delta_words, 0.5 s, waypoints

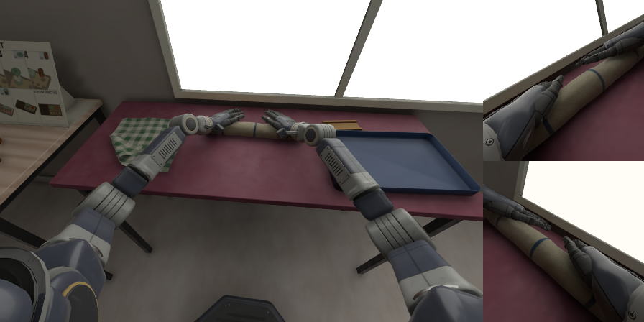R 119 519 599, -35 90 28, -20 -36 91, 30, tips 56 104 74, 27 143 97, 4 153 102, -17 145 97, -40 120 87. L -36 523 618, 41 89 19, -40 36 -84, 28, tips 56 -104 74, 26 -140 101, 5 -153 102, -18 -145 97, -40 -120 88. Base. Camera 1286, 0 74 67, 100 0 0

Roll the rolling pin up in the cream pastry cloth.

R right 3 down 1 away 41 tipleft 1 close 1i500500500m500500500r500499500l500502498 L right 5 up 2 away 41 tipaway 0 close 1t500500500i500496495m500500501r500500501l500497496 B500500500
